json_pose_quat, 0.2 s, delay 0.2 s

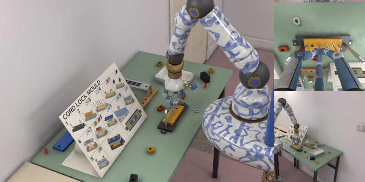R 404 -46 74, 1 0 -100, 49 87 1, 2, tips 0 -10 146, 7 4 146, -9 5 146. Base. Camera -198 1341 1209, 41 -71 -57, -88 -46 -5
{"arm": {"position": [0.404, -0.046, 0.074], "rotation": [0.004, 0.255, 0.967, 0.003], "gripper": 0.002, "thumb": [0.000, -0.010, 0.146], "index": [0.007, 0.004, 0.146], "middle": [-0.009, 0.005, 0.146]}, "base": [0.000, 0.000, 0.000]}

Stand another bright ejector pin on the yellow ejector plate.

{"arm": {"gripper": 0.009, "thumb": [0.000, -0.013, 0.147], "index": [0.010, 0.006, 0.147], "middle": [-0.012, 0.006, 0.147]}}
